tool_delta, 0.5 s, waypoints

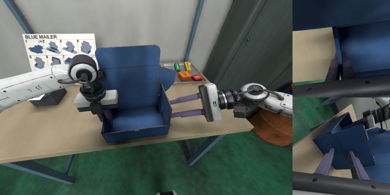R 101 330 276, -90 41 12, -30 -80 51, 44. L -163 394 250, 0 100 0, 99 0 14, 9. Base. Head -7 44. Camera 418, 0 69 72, 100 0 0

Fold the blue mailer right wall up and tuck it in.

R507505514530495477504 L500500502500500500491 B500500500
